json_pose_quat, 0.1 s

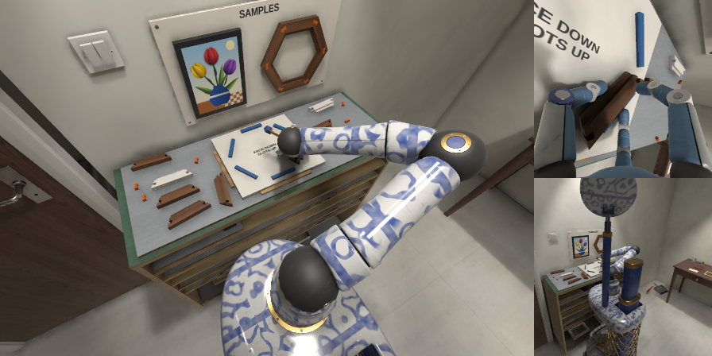R 486 -248 59, 54 -44 -72, -12 -88 45, 49, tips 0 -34 146, 26 15 145, -28 18 146. Base. Head -28 54. Camera 5 117 661, 52 -28 -81, -47 -88 0
{"arm": {"position": [0.486, -0.248, 0.059], "rotation": [0.241, 0.927, 0.010, 0.288], "gripper": 0.049, "thumb": [0.000, -0.034, 0.146], "index": [0.026, 0.015, 0.145], "middle": [-0.028, 0.018, 0.146]}, "base": [0.000, 0.000, 0.000], "head": [-0.485, 0.938]}

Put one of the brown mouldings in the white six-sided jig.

{"arm": {"position": [0.486, -0.248, 0.058], "rotation": [0.241, 0.927, 0.010, 0.287], "gripper": 0.059, "thumb": [0.000, -0.039, 0.146], "index": [0.029, 0.017, 0.146], "middle": [-0.034, 0.019, 0.146]}}
